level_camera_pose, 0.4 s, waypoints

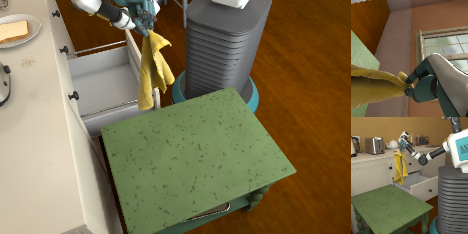R -79 450 668, 33 70 -64, 94 -24 22, 0, tips 8 35 124, 17 48 125, 6 45 63, -10 43 56, -22 42 51. Camera 1383, 0 80 60, 100 0 0
R480613417533570436594476522000t500500500i500500500m500500500r500500500l500500500

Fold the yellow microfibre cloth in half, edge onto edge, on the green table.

R497611406551567446586455525000t508514496i502487495
